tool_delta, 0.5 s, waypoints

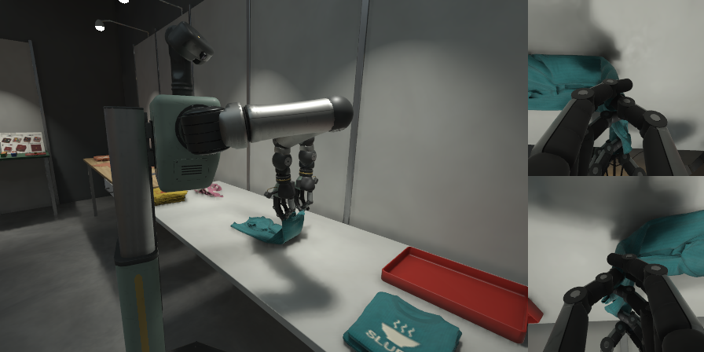R 96 382 981, 10 99 8, -67 1 75, 0, tips 0 -2 143, 23 -2 144, 0 16 148, -23 -2 145. L 178 382 1068, -5 100 -5, 66 -1 -75, 0, tips 0 -1 143, 23 10 141, 0 -14 148, -23 8 142. Base. Camera 533, 0 22 98, 100 -1 0

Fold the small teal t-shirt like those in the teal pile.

R501562488503500500500t500507497i500501501m500489497r500500499 L497437490497500500500t500483489i500501499m500520492r500501500 B500500500
